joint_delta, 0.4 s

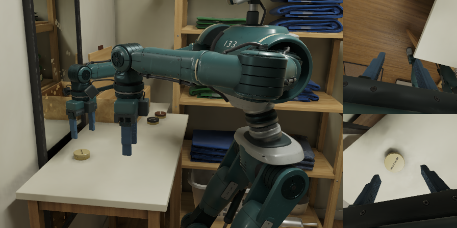R joints 72 29 -74 72 73 -92 81, 558 -183 98, -1 -1 -100, -64 -76 1, 83. L joints 103 56 -99 107 -82 89 -147, 441 258 217, 0 -1 -100, -30 -95 1, 60. Torso joints 408. Base. Camera 527 1045 542, -22 -93 -30, -97 22 2

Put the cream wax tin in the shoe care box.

R500476494479491507491500 B500500500
